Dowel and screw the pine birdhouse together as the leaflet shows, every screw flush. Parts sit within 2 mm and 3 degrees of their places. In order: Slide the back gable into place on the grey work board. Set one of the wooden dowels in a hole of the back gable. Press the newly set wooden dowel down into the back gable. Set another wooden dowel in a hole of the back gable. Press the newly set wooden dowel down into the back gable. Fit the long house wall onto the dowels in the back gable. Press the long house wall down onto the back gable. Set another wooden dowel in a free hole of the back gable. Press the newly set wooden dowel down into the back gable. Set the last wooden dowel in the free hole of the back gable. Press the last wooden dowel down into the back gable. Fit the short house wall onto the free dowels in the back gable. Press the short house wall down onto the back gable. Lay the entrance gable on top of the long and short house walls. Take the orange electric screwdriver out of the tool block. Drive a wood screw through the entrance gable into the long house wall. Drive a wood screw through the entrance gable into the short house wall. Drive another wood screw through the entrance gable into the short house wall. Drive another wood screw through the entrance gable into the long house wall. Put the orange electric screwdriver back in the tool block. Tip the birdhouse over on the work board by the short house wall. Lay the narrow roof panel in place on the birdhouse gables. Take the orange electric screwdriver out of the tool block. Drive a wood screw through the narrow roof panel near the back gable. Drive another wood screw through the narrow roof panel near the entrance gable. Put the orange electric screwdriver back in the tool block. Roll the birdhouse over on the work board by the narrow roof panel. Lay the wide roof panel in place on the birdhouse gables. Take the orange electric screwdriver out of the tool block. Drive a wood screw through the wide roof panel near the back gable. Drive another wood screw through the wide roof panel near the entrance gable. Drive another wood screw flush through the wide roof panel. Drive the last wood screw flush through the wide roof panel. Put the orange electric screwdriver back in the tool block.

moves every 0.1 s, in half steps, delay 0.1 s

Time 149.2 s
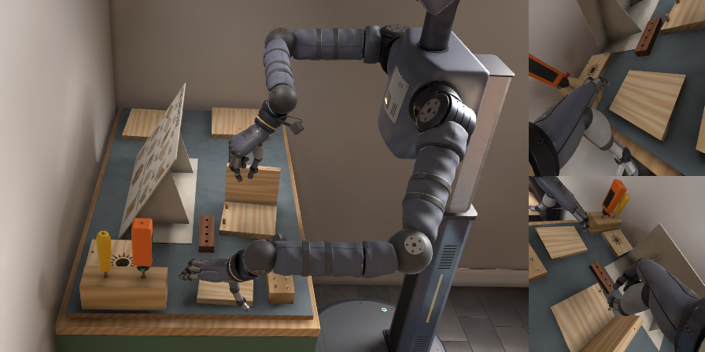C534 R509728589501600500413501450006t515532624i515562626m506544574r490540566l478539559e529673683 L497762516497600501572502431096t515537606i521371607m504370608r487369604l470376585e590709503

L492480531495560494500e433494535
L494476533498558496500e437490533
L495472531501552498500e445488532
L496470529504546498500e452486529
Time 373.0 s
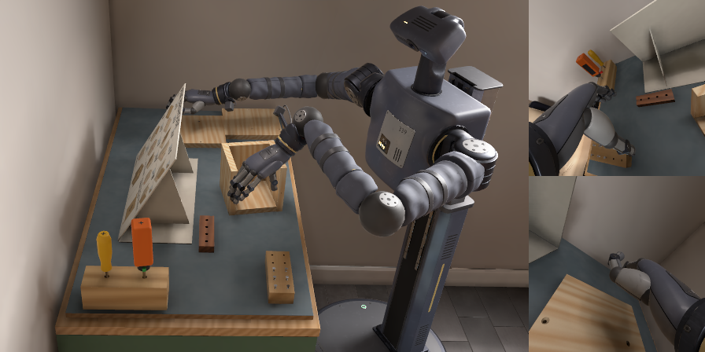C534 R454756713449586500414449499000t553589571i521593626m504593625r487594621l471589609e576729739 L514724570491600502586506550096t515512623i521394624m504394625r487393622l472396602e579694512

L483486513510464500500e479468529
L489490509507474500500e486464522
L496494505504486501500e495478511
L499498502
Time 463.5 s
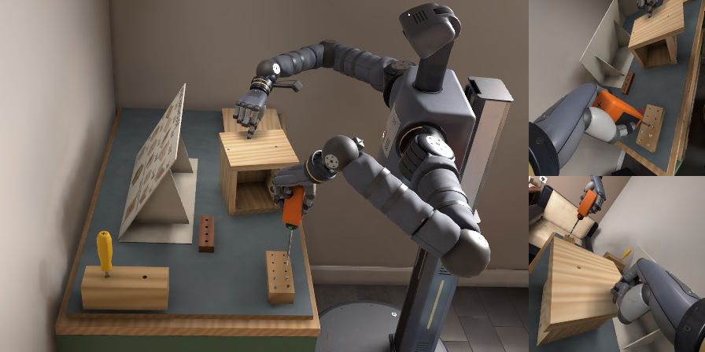C534 R511727641484588454473452416000t521544580i517550625m506544574r490540566l478538560e572703744 L536709537497600499577502436033t531480624i522429626m506435625r490457556l478458551e616694483

L494494501
hold
hold
L496478505
L496452512
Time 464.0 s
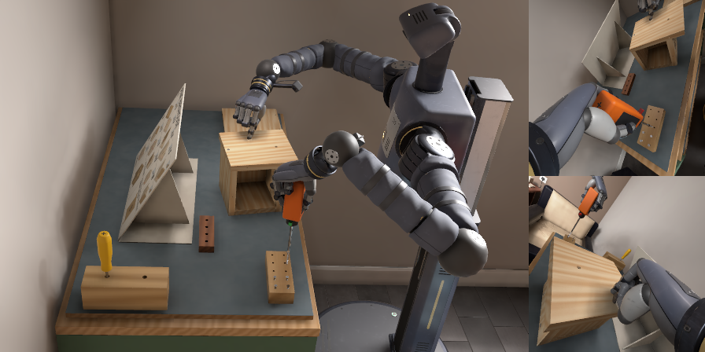C534 R511727641484588454474452416000t521544580i517550625m506544574r490540566l478538560e572703744 L536708537497600499577502436033t531480624i522429626m505436625r490457556l478458551e615694483

L493426520
L492410524
L493402534
L492404546502500501500
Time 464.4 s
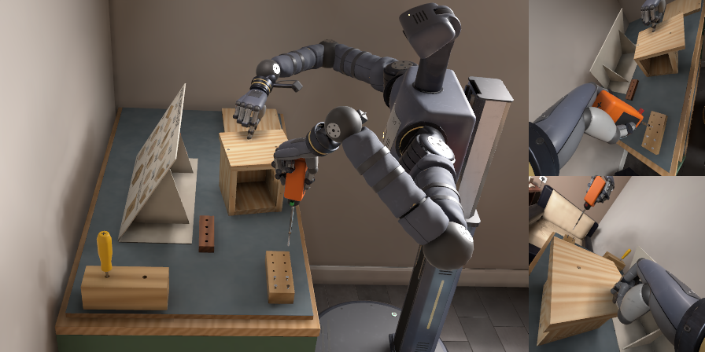C534 R511727641484588454473452416000t521544580i517550625m506544574r490540566l478538560e572703744 L535693540497600499577502436033t531480624i522429626m505436625r490457556l478458551e606689484

Ri499504501 L492418566e429446523
L491436585
L487458599501500498500
Ri499503500 L484478607503500500500
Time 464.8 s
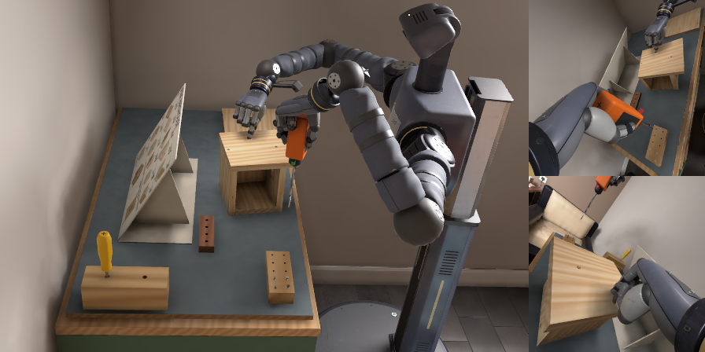C534 R511727641484588455473452416000t521544580i517551625m506544574r490540566l478538560e573703744 L534675554496600500577503436033t531480624i522429626m505436625r490457556l478458551e589678489

L486492608
L487500609e439456547
Ri499501500 L487502609503500500500e442454552
Ri499502500 L486500611e443456558
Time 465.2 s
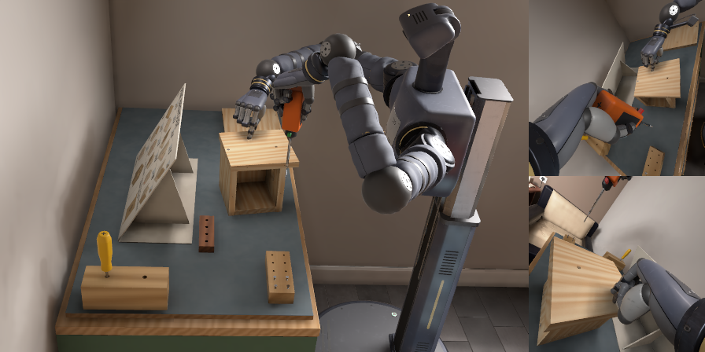C534 R511727641484588454473452416000t521544580i517550625m506544574r490540566l478538560e572703744 L532672582497600501577503436033t531480624i522429626m505436625r490457556l478458551e571665502

Ri499502500 L486500611503500500500e445456566
Ri499502500 L486500608
L486500608502500501500
L487500607503500502500
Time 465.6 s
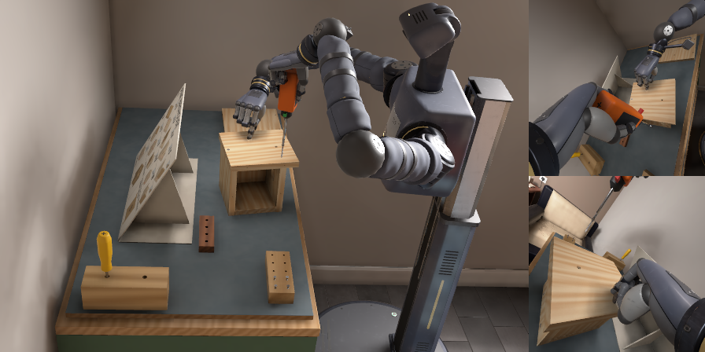C534 R511727641484588454473452416000t521544580i517550625m506544574r490540566l478538560e572703744 L530672603497600502577504436033t531480624i522429626m505436625r490457556l478458551e562658514

L488506598
L489512583503500500500e473478564
Ri499502500 L491524550e484492535
L495534516e493508507
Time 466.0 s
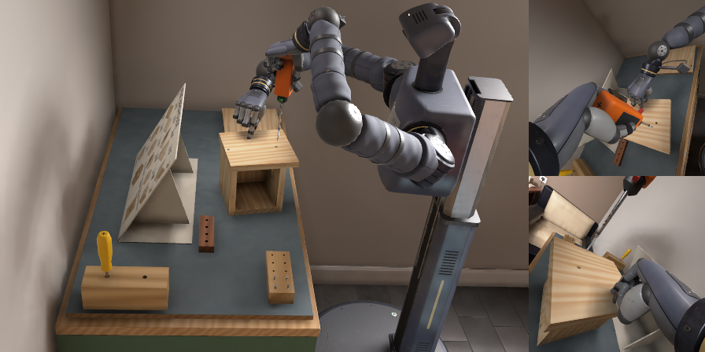C534 R511727641484588454474452416000t521544580i517550625m506544574r490540566l478538560e572703744 L529674625496600503577505436033t531480624i522429626m505436625r490457556l478458551e553652531

Ri499502500 L497526498
Ri499502500
Lt495466489
Ri499503500
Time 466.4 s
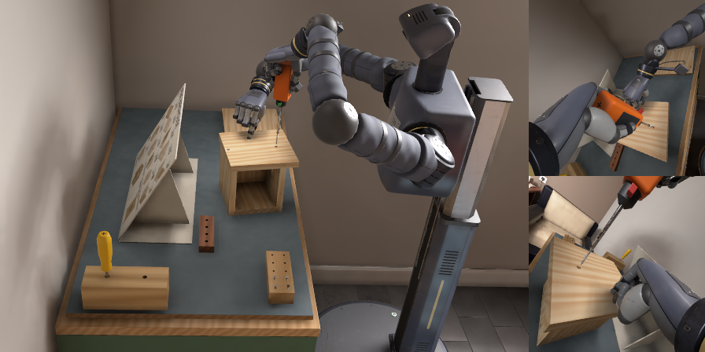C534 R511727641484588454473452416000t521544580i517550625m506544574r490540566l478538560e572703744 L528679627496600504577505436033t531480624i522429626m505436625r490457556l478458551e552653532

hold
hold
hold
L496504499
L497510500
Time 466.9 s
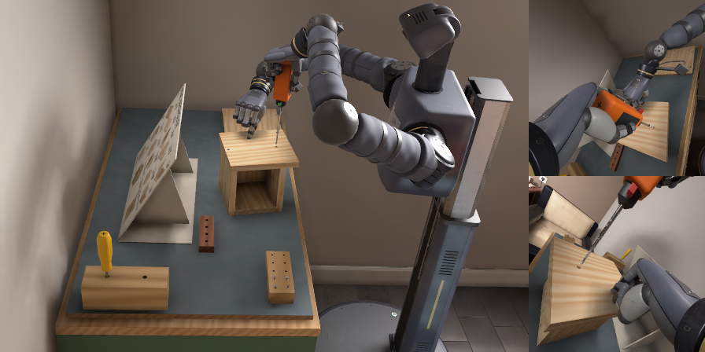C534 R511727641484588454474452416000t521544580i517550625m506544574r490540566l478538560e572703744 L528679628496600504577506436033t530480624i522429626m505436625r490457556l478458551e552653532

L497512500
L496514499
L496516499
L496518499
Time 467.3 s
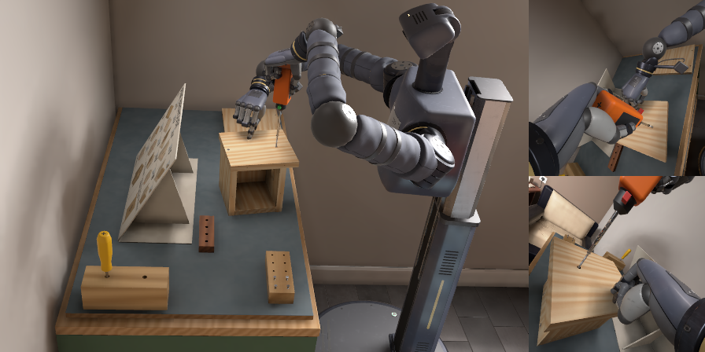C534 R511727641484588454473452417000t521544580i517551625m506544574r490540566l478538560e572703744 L529682628496600504577505436033t530480624i522429626m505436625r490457556l478458551e551654531

L494518501
L496516502
Ri499503500 L497508500
Ri499503500 L496502499
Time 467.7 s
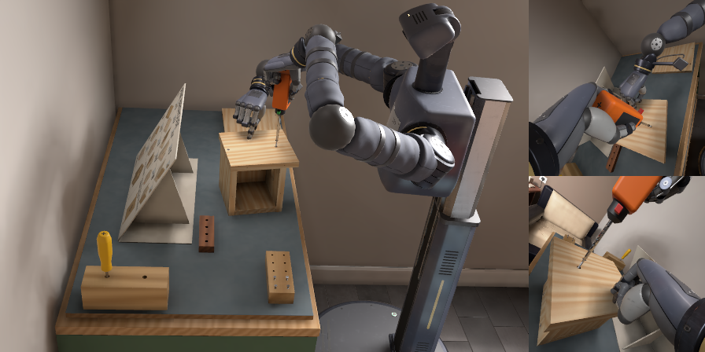C534 R511727641484588454473452417000t521544580i517551625m506544574r490540566l478538560e572703744 L529686628496600504577505436033t530480624i522429626m505436625r490457556l478458551e550656531

Ri499503500
hold
L496500499
L496506499
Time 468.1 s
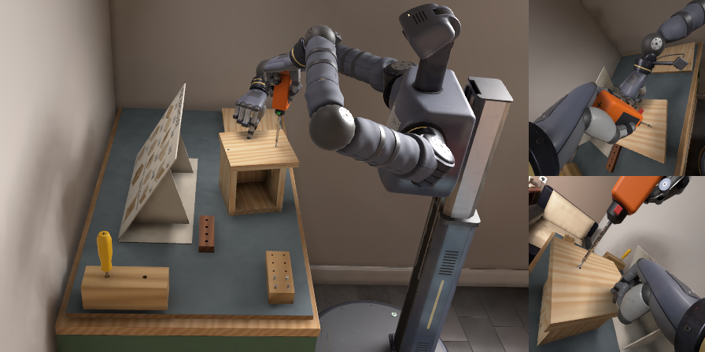C534 R511727641484588454473452417000t521544580i517551625m506544574r490540566l478538560e572703744 L528686628496600504577505436033t530480624i522429626m505436625r490457556l478458551e550656531

L497510500
L497514500
L496520499
L496526499
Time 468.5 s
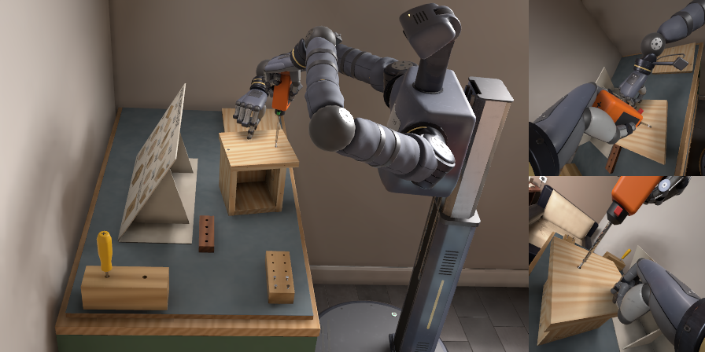C534 R511727641484588455473452416000t521544580i517551625m506544574r490540566l478538560e572703744 L528686628495600504577506436033t531480624i522429626m505436624r490457556l478458551e550656531

L496530499
R497522498 L494532501t489467489i499519494m500513494
L493536500
L493536500
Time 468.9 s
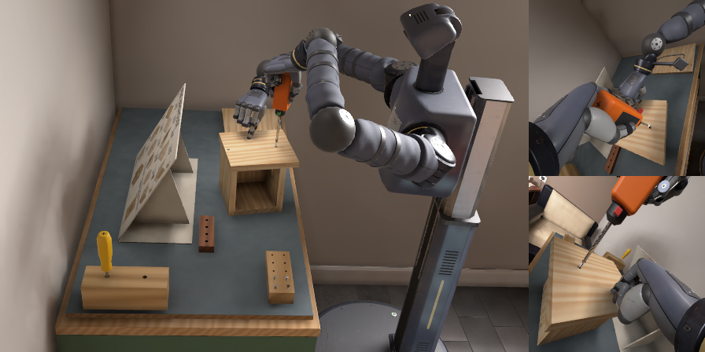C534 R511727641484588455473452416000t521544580i517551625m506544574r490540566l478538560e572703744 L529687628495600505577507437033t530481624i522429625m505436624r490457556l478458551e550657530

Ri499502500 L493536500
R495524496 L493536500
L493538500
hold
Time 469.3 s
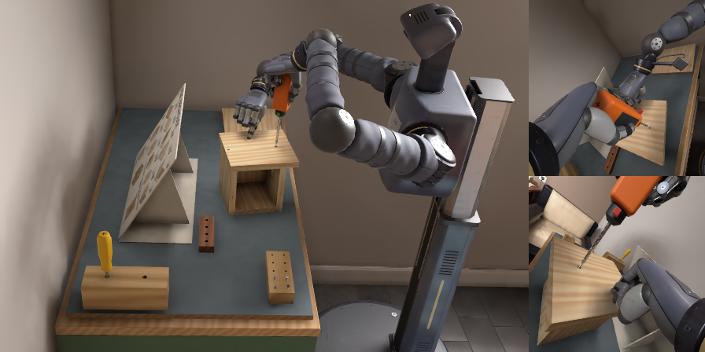C534 R511727641484588455474452417000t521544580i517551625m506544574r490540566l478538560e572703744 L529687628495600505577507437033t529481623i522430625m505436624r490457556l478458551e550657530

hold
L491538499
hold
hold
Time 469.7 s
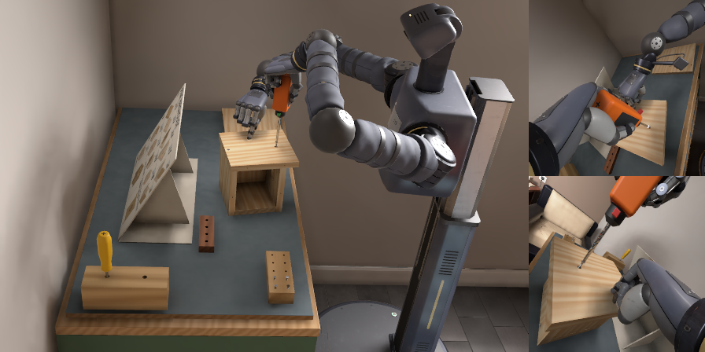C534 R511727641484588454474452417000t521544580i517551625m506544574r490540566l478538560e572703744 L529688628495600505577507437033t529481623i522430625m505436624r490457556l478458551e550658530

Ri499501500 L493538500
hold
L491538499
L491538499
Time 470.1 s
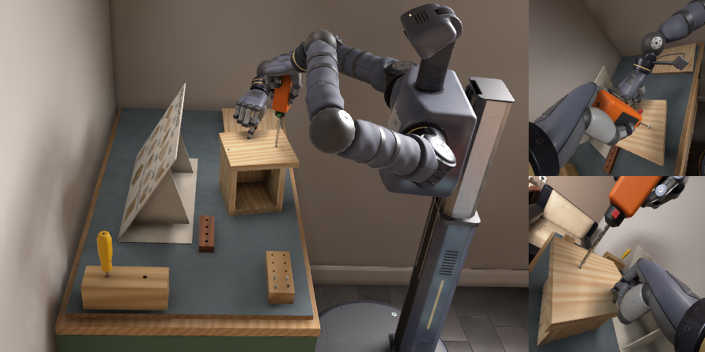C534 R511727641484588454473452417000t521544580i517551625m506544574r490540566l478538560e572703744 L529688628495600505577507437033t529481623i522430625m505436624r490457556l478458551e550658530

L493538500
L493538500
Ri500501500 L493538500
L493538500
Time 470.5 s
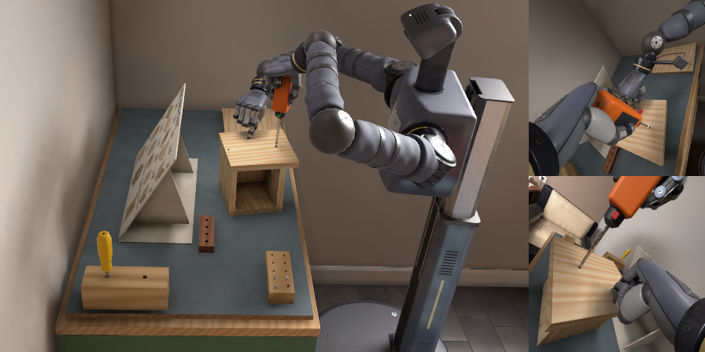C534 R511727641484588454473452417000t521544580i517551625m506544574r490540566l478538560e572703744 L529688628495600505577507437033t529481623i522430625m505436624r490457556l478458551e550658530

L493538500
L493538500
L493538500
L493538500
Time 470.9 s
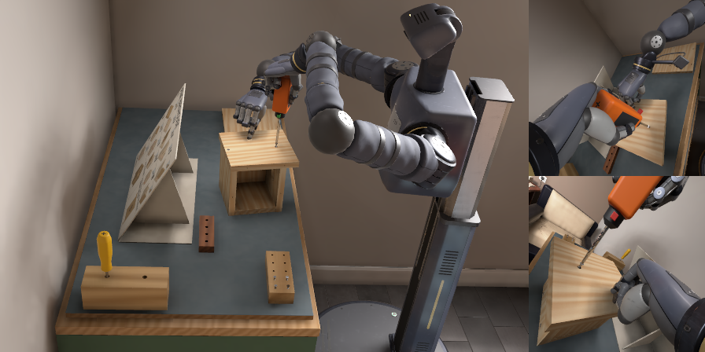C534 R511727641484588454473452417000t521544580i517551625m506544574r490540566l478538560e572703744 L529689628495600505578507437033t529481623i522430625m505436624r490457556l478458551e550658530

L493538500
L493540500
hold
hold
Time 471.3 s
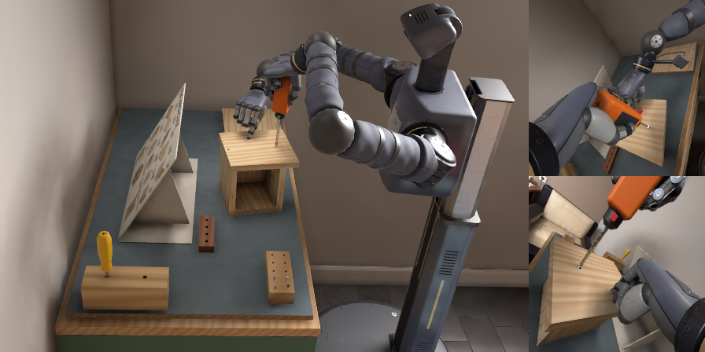C534 R511727641484588455474452417000t521544580i517551625m506544574r490540566l478538560e572703744 L529689628495600505578507437033t529481623i522430625m505436624r490457556l478458551e550658530

hold
L493540500
hold
hold
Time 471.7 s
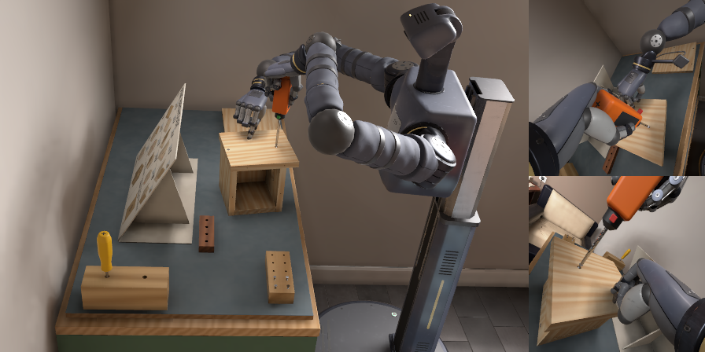C534 R511727641484588455474452417000t521544580i517551625m506544574r490540566l478538560e572703744 L529690628495600505578507437033t529481623i522429625m505436624r490457556l478458551e549658530

hold
L493538500
L493540500
hold
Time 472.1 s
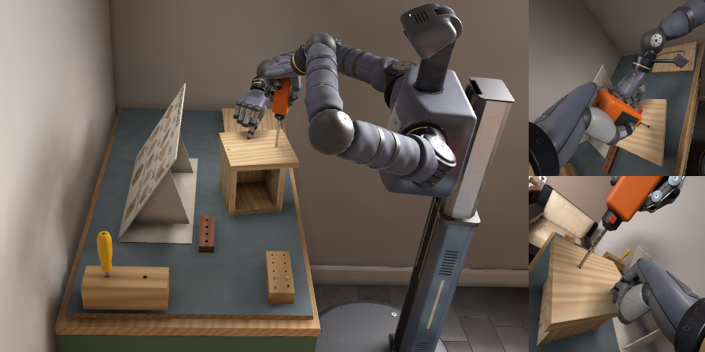C534 R511727641484588454474452417000t521544580i517551625m506544574r490540566l478538560e572703744 L529690628495600505578507437033t530481623i522429625m505436624r490457556l478458551e549658530

hold
hold
L492538501
L492538501
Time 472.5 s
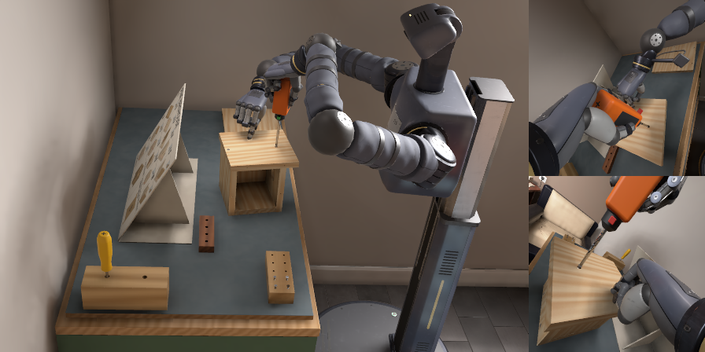C534 R511727641484588454474452417000t521544580i517551625m506544574r490540566l478538560e572703744 L529690628495600505578507438033t530481623i522429625m505436624r490457556l478458551e549659530

L493540500
hold
hold
hold
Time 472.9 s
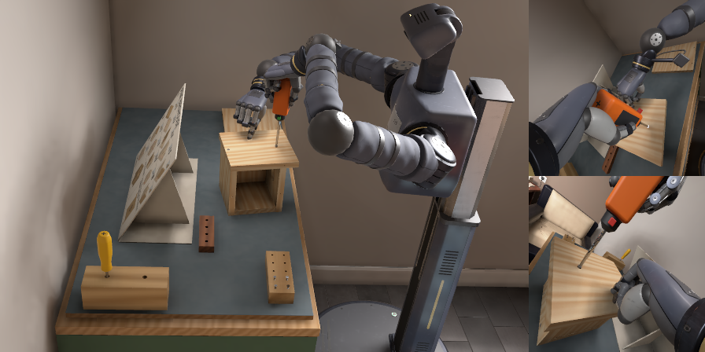C534 R511727641484588455474452417000t521544580i517551625m506544574r490540566l478538560e572703744 L529691628495600505578507438032t531480623i521429625m505437623r490457556l478458551e549659530

L493538500
hold
L493538500
hold
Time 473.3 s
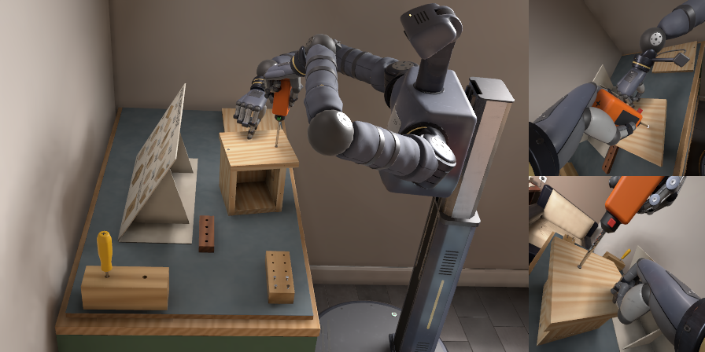C534 R511727641484588454474452417000t521544580i517550625m506544574r490540566l478538560e572703744 L529691628495600505578507438032t531480623i521429625m505437623r490457556l478458551e549659530

L493538500
hold
L493538500
hold
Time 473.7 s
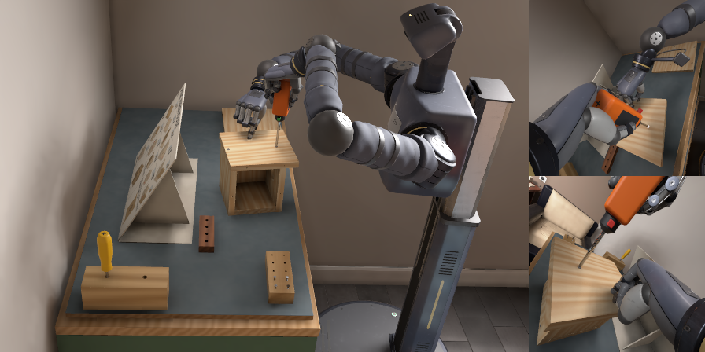C534 R511727641484588454474452417000t521544580i517550625m506544574r490540566l478538560e572703744 L529691628495600505578507438032t531480623i521429625m505437623r490457556l478458551e549659530

hold
L493538500
hold
L493538500
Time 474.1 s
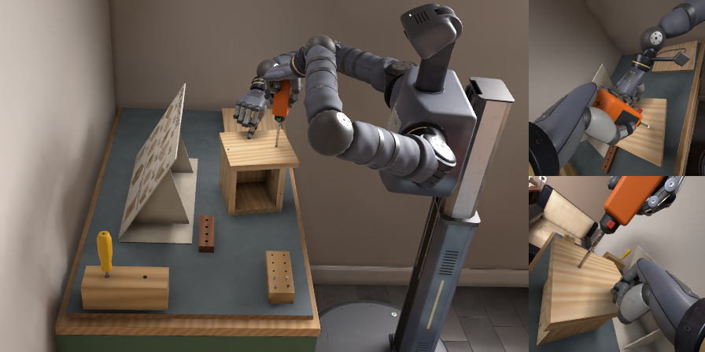C534 R511727641484588454474452417000t521544580i517550625m506544574r490540566l478538560e572703744 L529691628495600505578507438032t532480623i521429625m505437623r490457556l478458551e549659530

hold
Ri499502500 L493538503
hold
L493540500
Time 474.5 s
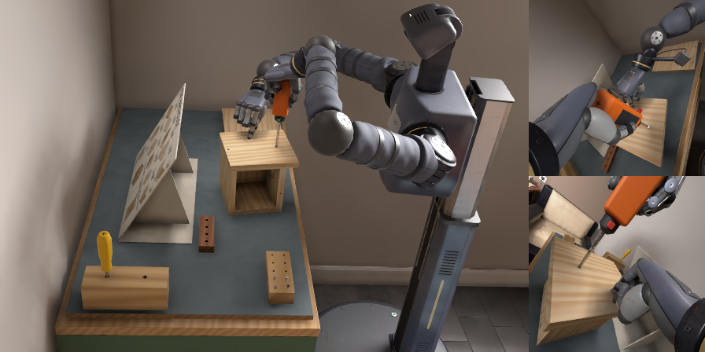C534 R511727641484588455474452417000t521544580i517550625m506544574r490540566l478538560e572703744 L529692628495600505578507438032t532480623i521429625m505437623r490457556l478458551e549659530

L493540500
hold
Ri499503500
hold
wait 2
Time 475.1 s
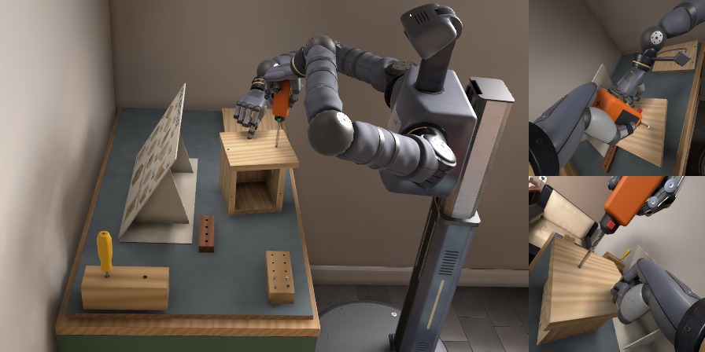C534 R511727641484588455474452416000t521544580i517550625m506544574r490540566l478538560e572703744 L529692628495600505578507438032t532480623i521429625m505437623r490457556l478458551e549659530

L494522501
L494502501
L494482501
L496460499
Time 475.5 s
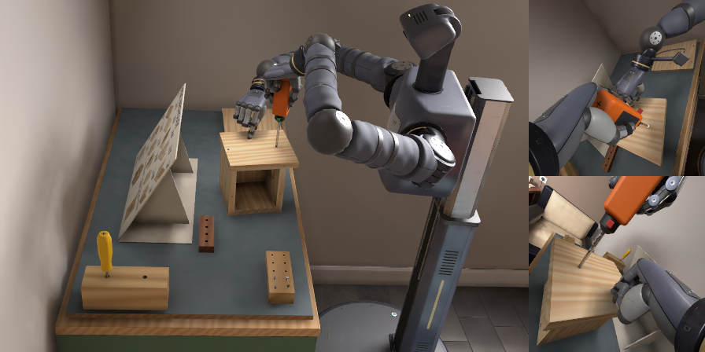C534 R511727641484588454474452417000t521544580i517550625m506544574r490540566l478538560e572703744 L529690628496600504578505437033t528481623i522429625m505435625r490457556l478458551e549659531

L496448499t496466490i499519495m500516493
R497522498 L496450499
L496470499t500466489
Ri499503500 Lt501465489i499518495
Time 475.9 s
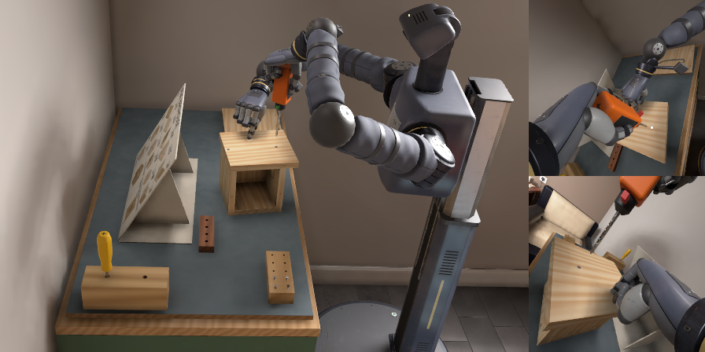C534 R511727641484588454473452417000t521544580i517550625m506544574r490540566l478538560e572703744 L529680628496600504577505436035t524482624i523430625m505434625r490457556l478458551e550655532

R497524498i499504500
Lt502465489
hold
hold
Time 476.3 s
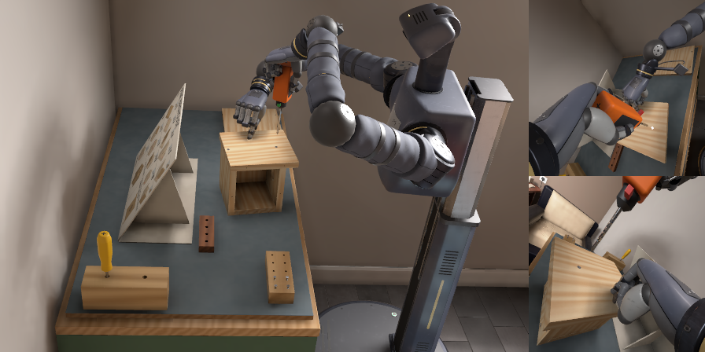C534 R511727641484588454474452417000t521544580i517550625m506544574r490540566l478538560e572703744 L529680628496600504577505436034t527481624i523429625m505434625r490457556l478458551e550655532

L494502498
Lt499466489i498519495
L494502498
hold
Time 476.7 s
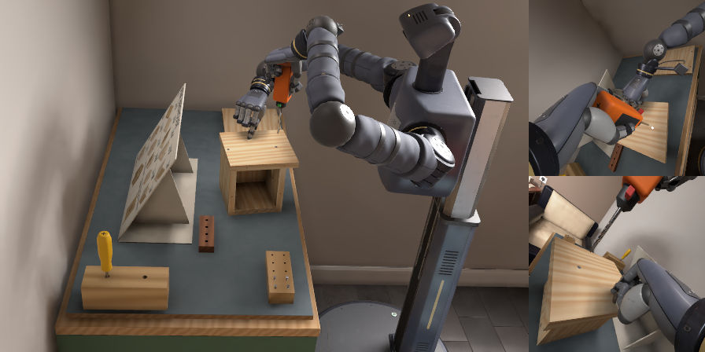C534 R511727641484588454474452417000t521544580i517551625m506544574r490540566l478538560e572703744 L529680628496600504577505436033t529481624i522429625m505435625r490457556l478458551e550655532

Lt499466489
hold
R497516498 L488502489500498500500
R497500498 L477506471500496500500e509506477
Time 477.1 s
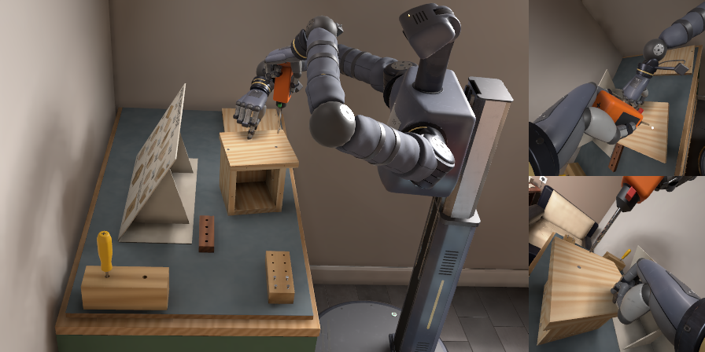C534 R511727641484588454474452416000t521544580i517551625m506544574r490540566l478538560e572703744 L528680628496600504577506436032t531480623i522429626m505436624r490457556l478458551e550655532

R498482503 L463512449498494499500e514514461
R504462515 L453514429498490499500e515526449
R506456529504510495500i500501500 L447516417500488500500e518532444
R503468544510524490500i500499500 L447518412500488500500e524534443
